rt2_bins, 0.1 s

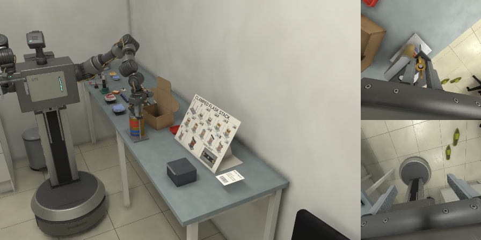R 342 -181 350, 0 0 -100, 0 -100 0, 110. L 540 435 180, 0 0 -100, 54 -84 0, 22. Base. Camera 2197 -124 1039, -79 40 -46, 45 89 -1

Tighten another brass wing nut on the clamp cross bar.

0 128 128 128 128 128 128 0 128 128 128 128 128 128 126 128 128 128
